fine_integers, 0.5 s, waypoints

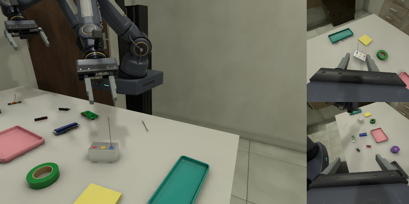R 437 -80 256, 8 73 -68, 99 -15 -5, 110. L 509 428 148, 44 64 -63, 82 -57 0, 50. Camera 811 799 322, -76 -52 -38, -57 83 0
43668,-8040,25628,-18791,-15840,-7769,11000,50928,42825,14841,-22379,-11750,-10591,4970

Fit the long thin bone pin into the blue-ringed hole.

43686,-8043,25622,-18800,-15846,-7780,11000,50675,42536,15922,-22358,-11771,-10566,4970
